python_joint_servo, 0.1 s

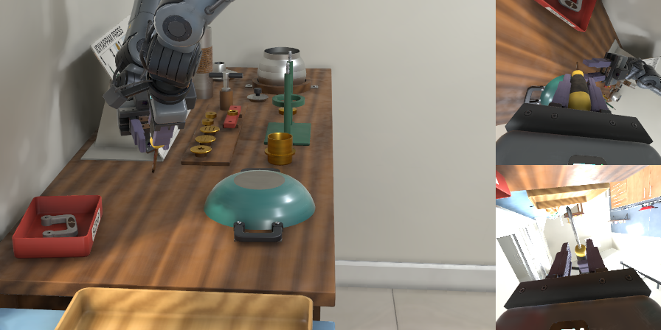R joints 21 25 -80 60 -3 39 24, 365 19 171, 22 95 -20, -97 23 1, 30. L joints 58 39 -107 85 -30 16 -62, 383 92 217, -14 -65 -75, -18 -73 66, 30. Torso joints 739. Base. Camera 910 1319 643, -46 -81 -35, -87 50 -1
right.servo_j([0.369, 0.428, -1.394, 1.045, -0.046, 0.683, 0.421])
right.gripper.move(0.030)
left.servo_j([1.009, 0.678, -1.868, 1.477, -0.521, 0.272, -1.088])
left.gripper.move(0.030)
torso.move(0.739)
base.move(0.000, 0.000, 0.000)

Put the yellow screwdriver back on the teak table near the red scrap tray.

right.servo_j([0.372, 0.385, -1.392, 0.997, -0.044, 0.697, 0.416])
left.servo_j([1.009, 0.679, -1.868, 1.477, -0.520, 0.273, -1.089])
left.gripper.move(0.000)
